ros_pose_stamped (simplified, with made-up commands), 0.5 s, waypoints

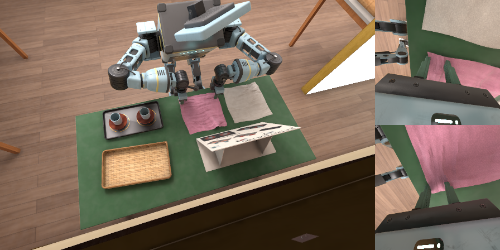R 400 -118 13, 0 0 -100, 100 -2 0, 34. L 403 104 13, 0 0 -100, 100 -3 0, 35. Base. Camera 989 -262 999, -38 13 -91, 23 97 4
right_pose: {position: {x: 0.4002, y: -0.1183, z: 0.0132}, orientation: {x: 0.714, y: 0.700, z: 0.000, w: 0.001}}
right_gripper: {position: 0.0345}
left_pose: {position: {x: 0.4027, y: 0.1036, z: 0.0132}, orientation: {x: 0.719, y: 0.695, z: 0.001, w: 0.000}}
left_gripper: {position: 0.0345}
base: {forward: 0.0000, left: 0.0000, turn_left: 0.000}

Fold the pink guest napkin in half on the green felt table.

right_pose: {position: {x: 0.4076, y: -0.1189, z: 0.0092}, orientation: {x: 0.714, y: 0.701, z: 0.001, w: 0.003}}
right_gripper: {position: 0.0209}
left_pose: {position: {x: 0.4101, y: 0.1040, z: 0.0102}, orientation: {x: 0.718, y: 0.696, z: 0.001, w: 0.000}}
left_gripper: {position: 0.0216}
base: {forward: 0.0001, left: -0.0001, turn_left: 0.000}
